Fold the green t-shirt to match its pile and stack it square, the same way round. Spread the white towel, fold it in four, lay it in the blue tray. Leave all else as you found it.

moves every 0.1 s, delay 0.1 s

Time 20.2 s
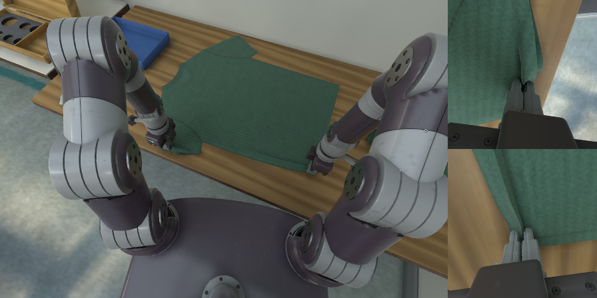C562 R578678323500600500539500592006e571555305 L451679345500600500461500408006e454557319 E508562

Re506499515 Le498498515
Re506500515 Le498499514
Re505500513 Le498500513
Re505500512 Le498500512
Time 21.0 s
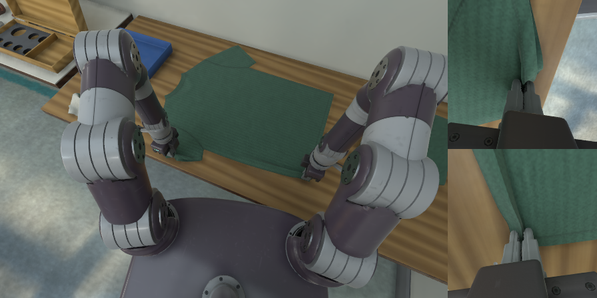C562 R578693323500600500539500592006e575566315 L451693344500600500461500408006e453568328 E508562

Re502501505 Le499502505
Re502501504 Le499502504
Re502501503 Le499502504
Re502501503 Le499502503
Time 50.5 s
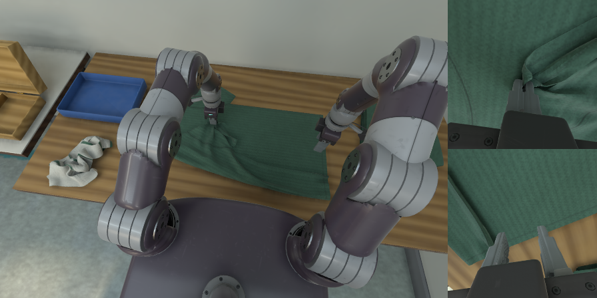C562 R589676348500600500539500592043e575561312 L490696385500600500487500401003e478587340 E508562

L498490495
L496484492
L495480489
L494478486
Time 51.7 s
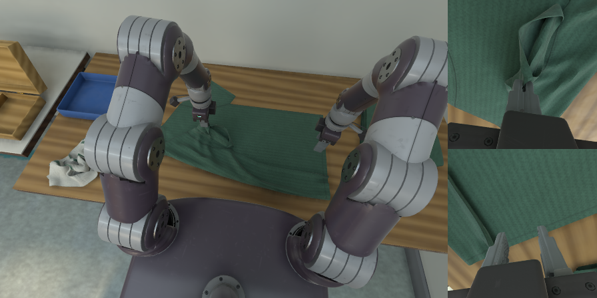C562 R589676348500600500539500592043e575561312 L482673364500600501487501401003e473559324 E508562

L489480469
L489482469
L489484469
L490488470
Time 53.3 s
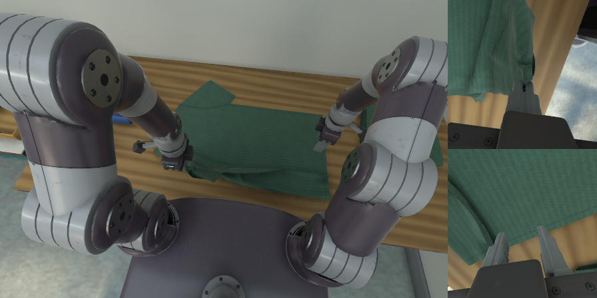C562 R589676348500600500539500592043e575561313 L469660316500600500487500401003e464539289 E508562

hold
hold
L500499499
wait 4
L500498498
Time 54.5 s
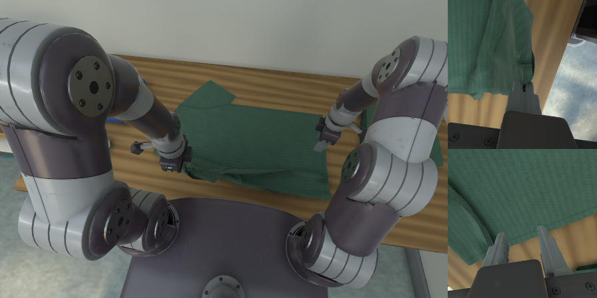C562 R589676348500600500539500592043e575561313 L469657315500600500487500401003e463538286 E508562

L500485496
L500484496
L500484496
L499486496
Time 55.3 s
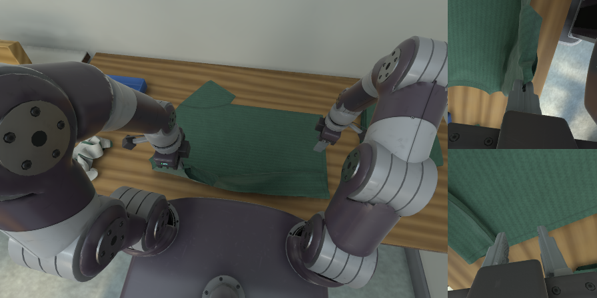C562 R589676348500600500539500592043e575561313 L469646313500600500487500401003e460534271 E508562

L500498499
hold
hold
L499500499
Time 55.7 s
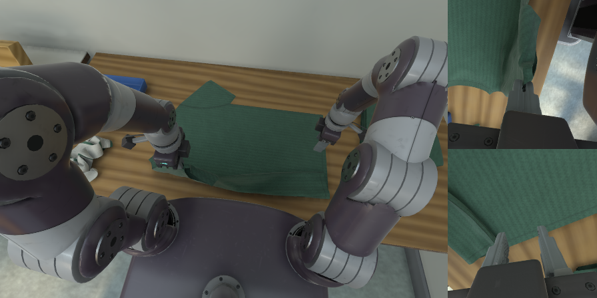C562 R589676348500600500539500592043e575561313 L469646312500600500487500401003e460534270 E508562

hold
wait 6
L499500501
L499502504
L499505507
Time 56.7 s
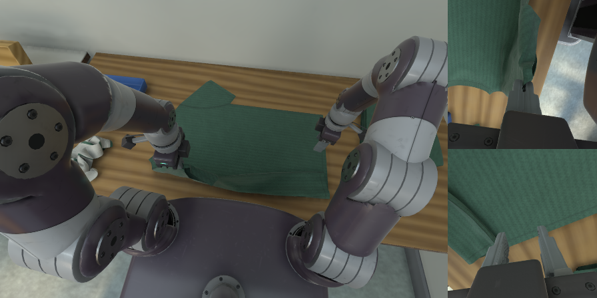C562 R589676348500600500539500592043e575561313 L469646313500600500487500401003e460534271 E508562

L499507510
L499508513
L499508515
L499509515
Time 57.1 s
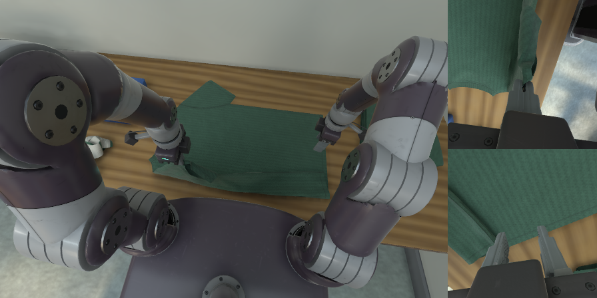C562 R589676348500600500539500592043e575561313 L469649317500600500487500401003e461535278 E508562

L499510516
L500510517499500500500
L500510518498500501500
L501512520498500501500
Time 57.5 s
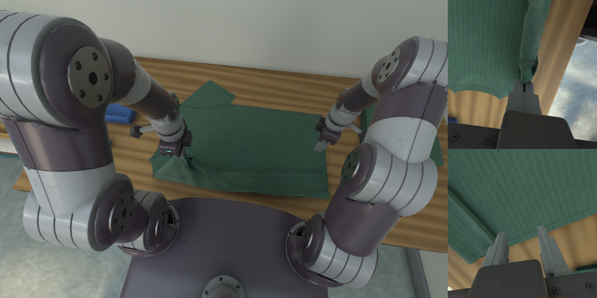C562 R589676348500600500539500592043e575561313 L469654325500600499487499401003e463538289 E508562

L502513522498500500500
L502514523498500500500
L502514523498500500500
L502515523498500500500
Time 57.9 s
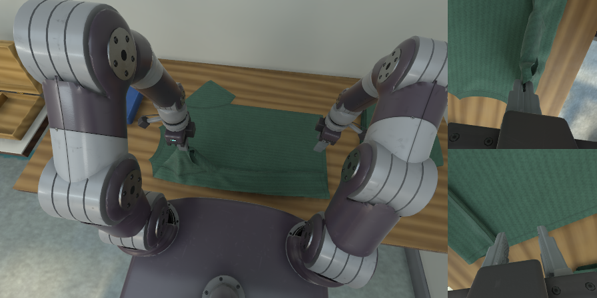C562 R589676348500600500539500592043e575561313 L469660334499600494487494401003e465543302 E508562

L502515522498500501500
L502516520498500501500
L502517520497500500500
L502518520497500500500
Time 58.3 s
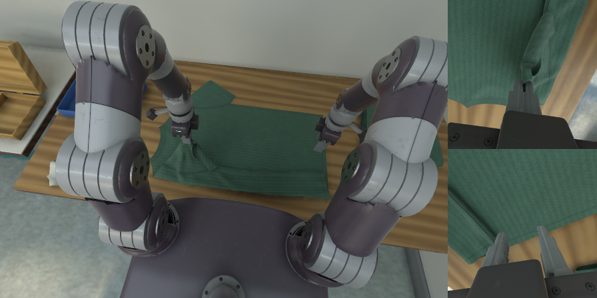C562 R589676348500600500539500592043e575561312 L470667344498599490487490401003e466550314 E508562

L502520520497500500500
L503520520497500501500
L503520520497500501500
L502520518497500500500
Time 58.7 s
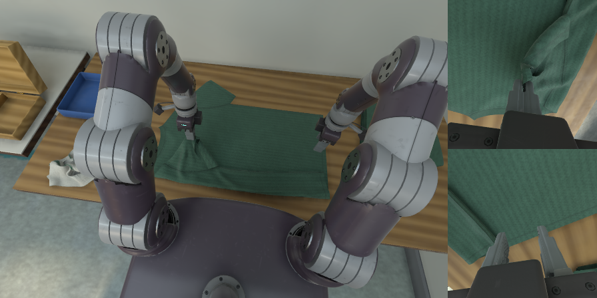C562 R589676348500600500539500592043e575561312 L471675354498599484487484402003e468560326 E508562

L502519516497500500500
L502516514497500500500
L501513512497500501500
L500509508497500501500
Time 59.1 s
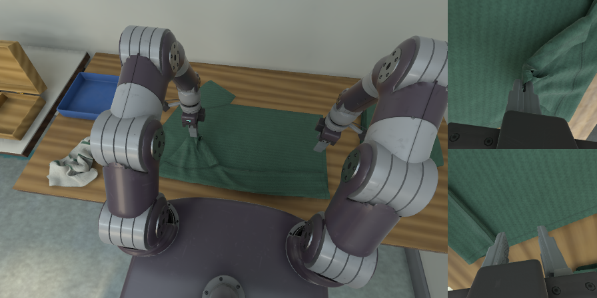C562 R589676348500600500539500592043e575561312 L472685362497597477487477403003e469573336 E508562

L501505504498500500500
L500502501499500500500
hold
hold
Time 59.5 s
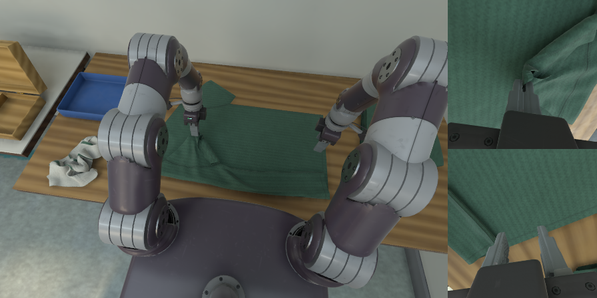C562 R589676348500600500539500592043e575561312 L473687364497597474487474404003e469576337 E508562

L500499499
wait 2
L499503502498500500500
L498507505497500500500
L498511509497500500500
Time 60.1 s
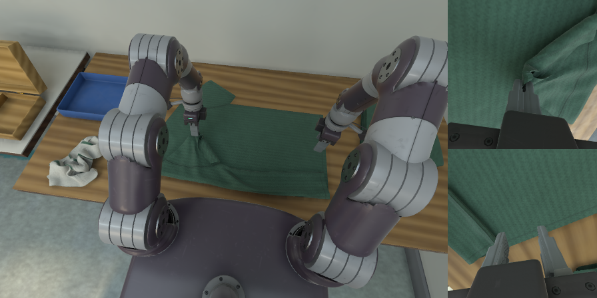C562 R589676348500600500539500592043e575561312 L472688364496596473487473405003e469577338 E508562

L498513511496500501500
L498511510496500501500
L498508507497500500510
L499504504
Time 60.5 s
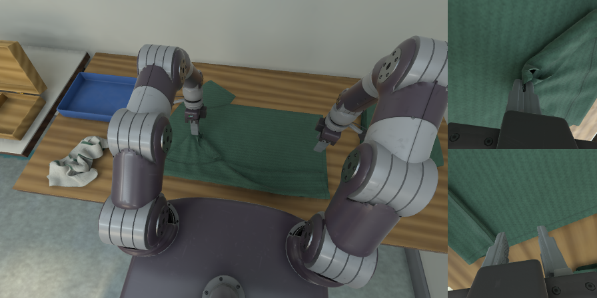C562 R589676348500600500539500592043e575561312 L472693369496594467488467406003e469586342 E508562

hold
hold
L500499499500500500513
hold
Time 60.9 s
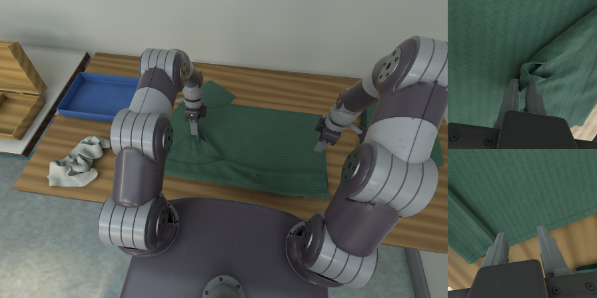C562 R589676348500600500539500592043e575561312 L471694370496594466487466407013e469589343 E508562

Re500501500 L500499501501500500503e501498504
L500498504504500500500
L501496508506500499503
L502493511507500499500
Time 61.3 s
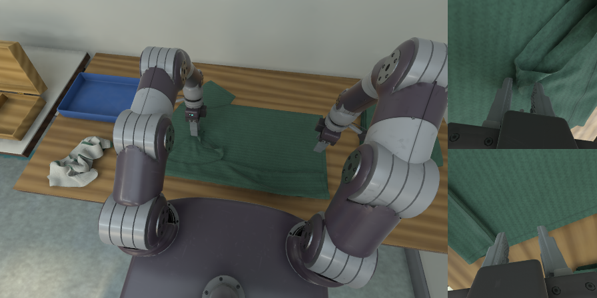C562 R589677348500600500539500592043e575561312 L472694371496595468488468406029e469588344 E508562

L503491513508500499503
L503490514508500499500
L503488513508500499500
L503487511507500499500
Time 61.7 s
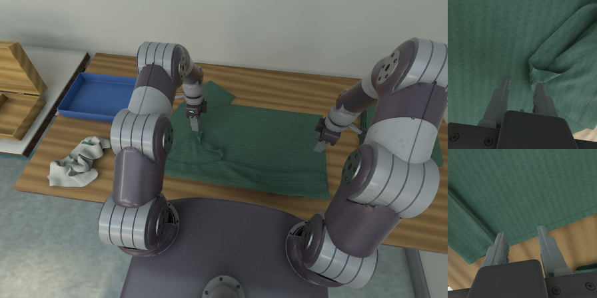C562 R589677348500600500539500592043e575561312 L473691377497598479487479403035e469584343 E508562

L504486509506500499500
L504484508506500499500
L504482507506500499500
L503483506506500499500
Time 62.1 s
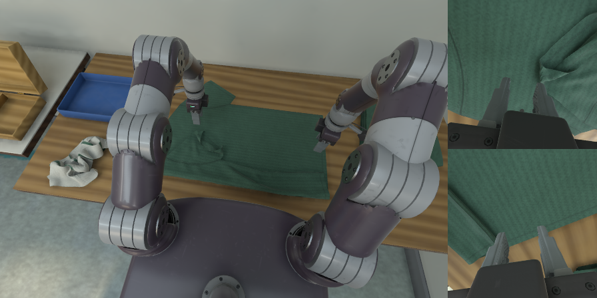C562 R589677348500600500539500592043e575561312 L474685381498599488487488402035e469578340 E508562

L503485506506500499500
L502488505505500499500
L501491503505500499500
hold
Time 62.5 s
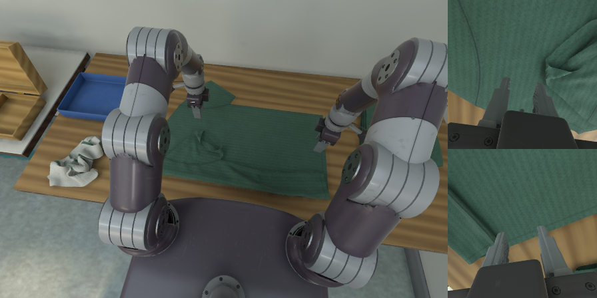C562 R589677348500600500539500592043e575561312 L476679385500600498487498401035e469572337 E508562

L500498500
hold
hold
B501500500
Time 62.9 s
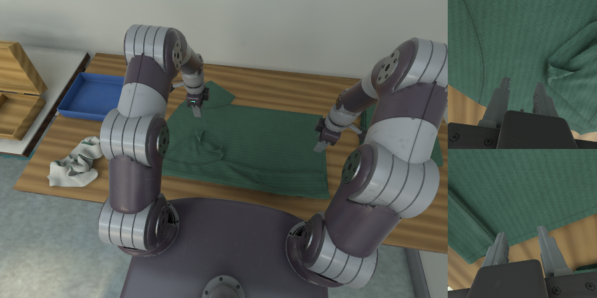C562 R589677348500600500539500592043e575561312 L476678385500600500487500401035e469571337 E508562

B507499500
B520498500
B533497501
B544496501
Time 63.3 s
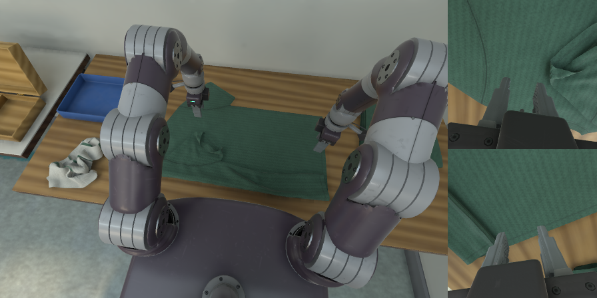C562 R590676349500600501539499592043e576561315 L476677386500600500487500401035e470572339 E508562

B551495501
B552495501
B551495501
L499497497501500500500 B545496501
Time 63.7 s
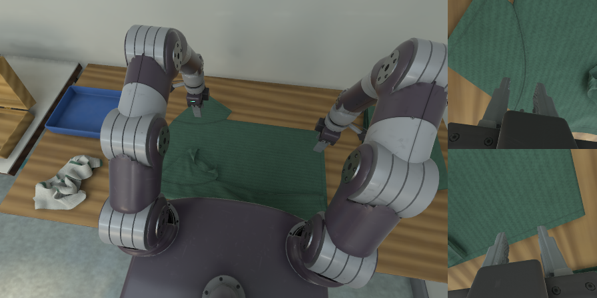C562 R589677348500600500539500592043e575562312 L476679385500600499487499401035e469572336 E508562

B535497501
B522498501
L499498496
hold
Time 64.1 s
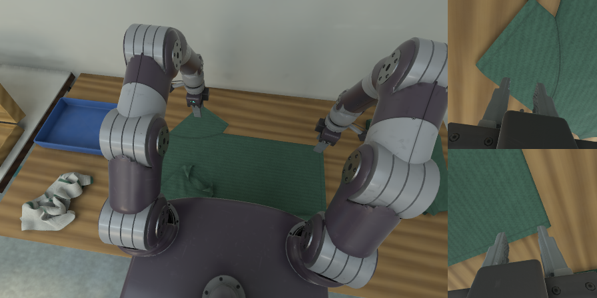C562 R589677346500600500539500592043e574561309 L476679383500600500487500401035e469571334 E508562

hold
hold
hold
hold
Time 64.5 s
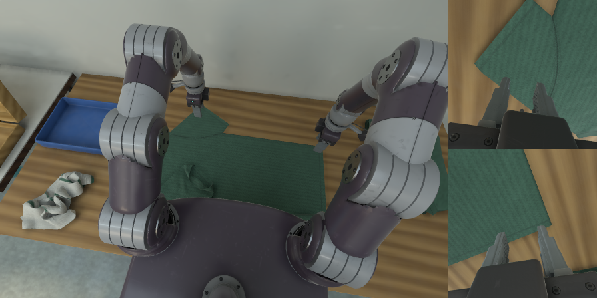C562 R589676348500600500539500592043e575561313 L476678385500600500487500401035e470571337 E508562

hold
hold
hold
hold
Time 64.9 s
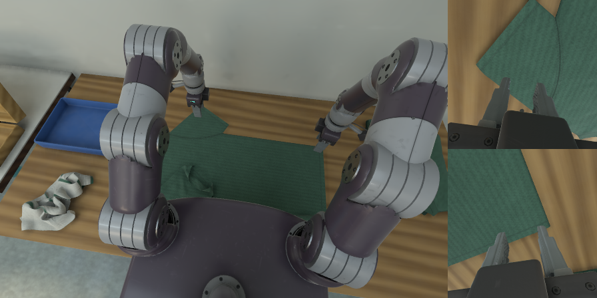C562 R589677348500600500539500592043e575561312 L476678385500600500487500401035e469571336 E508562

R501501500500498500497 L500501502
R502503500500495500500 L500503504
R503506500500494500500 L499505507
R504508500500494500500 L499507510
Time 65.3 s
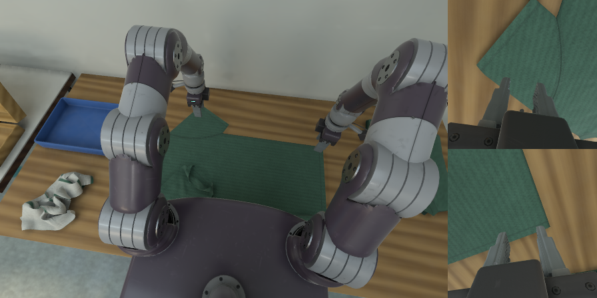C562 R590678348500600500535500594040e576563313 L476679386500600500487500401035e470573338 E508562

R505510501500494500500 L500510512
R506511501500494500500 L500511513
R506511501500495500497 L499511514
R506511501501495500500 L499510514
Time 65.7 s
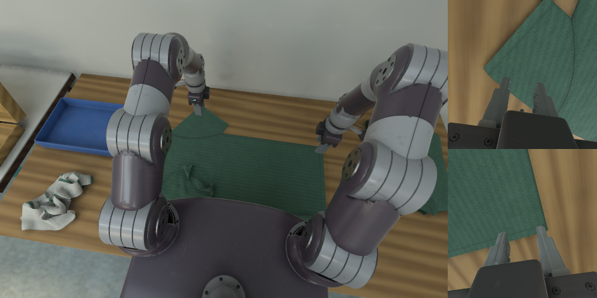C562 R592682348500600500527500596040e578566315 L476683391500600499487500401035e470579341 E508562

R506510500501494500500 L500509513
R505509500500494499500 L500508511
R504506500500494499500 L500506508
R502504500500495500500 L499504505
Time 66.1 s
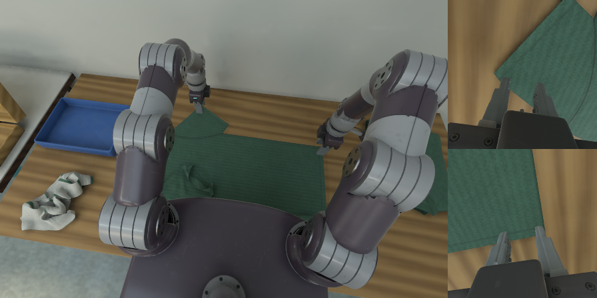C562 R595687349500600500519500598037e580570316 L476688397500600499487499401035e469586344 E508562

R500501500500497500500
hold
L500499499500501500500
R500499499
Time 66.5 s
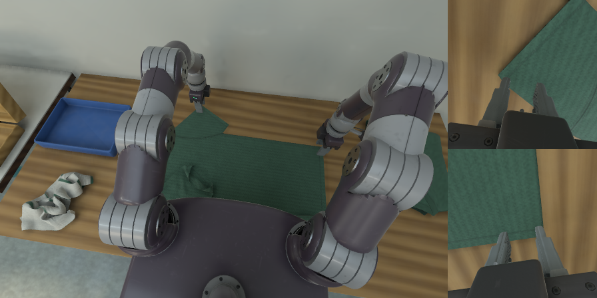C562 R595688349500600500514500599037e580571317 L476689398500600500487500401035e469588344 E508562

hold
R500500499 L500500499
R501504499 L500504500
R503509500 L500508501
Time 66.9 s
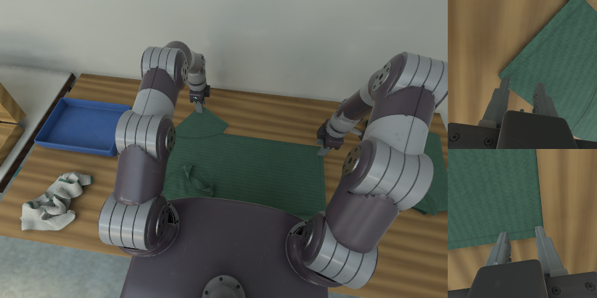C562 R596689349500600500514500599037e581572317 L476690399500600500486500401035e470589345 E508562

R504513501 L500512501
R505514501 L500514501
R503513500 L500512501
R501510499 L499510500
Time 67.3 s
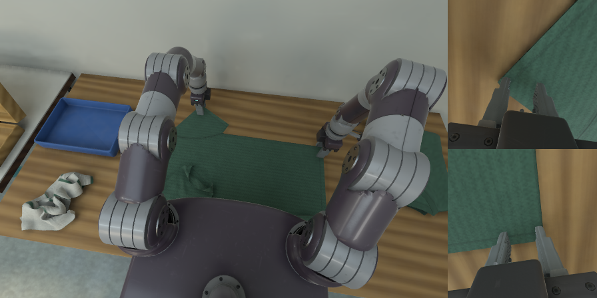C562 R597694350500600500514500599037e582576319 L476695399500600499486499401035e470593346 E508562

R500507500 L499507500
R500506500 L499506499
R500505499 L500505499
R500502499500500500497 L500503499500500500497
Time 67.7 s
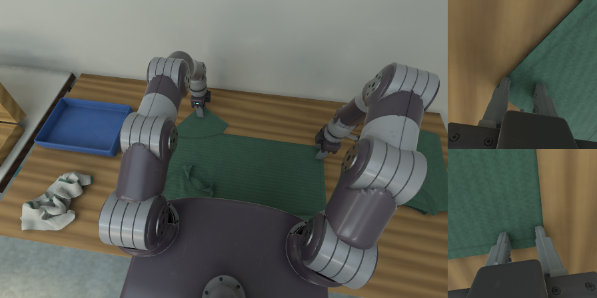C562 R598698350500600500514500599037e583580320 L476698400500600500486500401035e470597347 E508562

R500503499
hold
hold
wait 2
R500502499501500500494 L500502499500500500494
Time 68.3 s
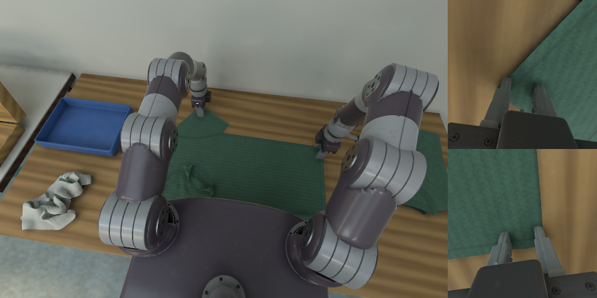C562 R598698351500600500514500599034e583580321 L476699400500600500486500401032e470598347 E508562

hold
hold
hold
R500502500500500500492 L500502499500500500493
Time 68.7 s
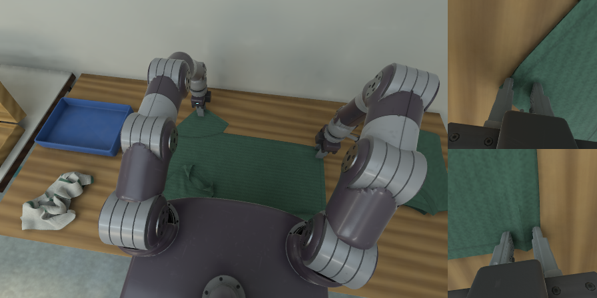C562 R598698351500600500514500599029e583580321 L476698400500600500486500401027e470598347 E508562

hold
hold
hold
R499502500500500500492 L500502499500500500493
